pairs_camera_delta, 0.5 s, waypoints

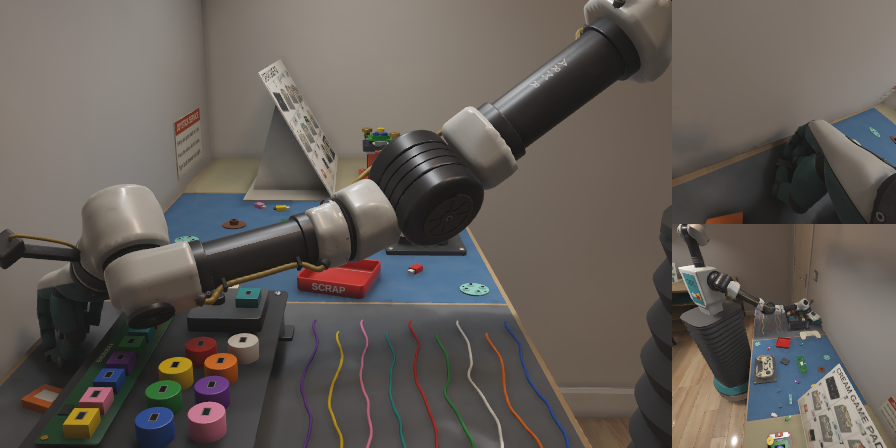R -323 153 733, -22 94 25, -61 -33 72, 7, tips 17 32 107, 18 62 108, 7 44 74, -10 41 66, -22 39 59. Base. Camera 372, 0 -95 -31

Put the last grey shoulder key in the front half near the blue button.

position x=+0 y=+1 z=+1 rotation rx=+0.0 ry=+0.0 rz=+0.0 grip=-7 thumb thumb_x=+0 thumb_y=+2 thumb_z=-1 index index_x=+1 index_y=-6 index_z=-1 middle middle_x=-1 middle_y=+0 middle_z=-1 ring ring_x=+0 ring_y=+1 ring_z=+0 little little_x=+0 little_y=+0 little_z=+0 | base forward=+0 left=+0 turn_left=+0.0
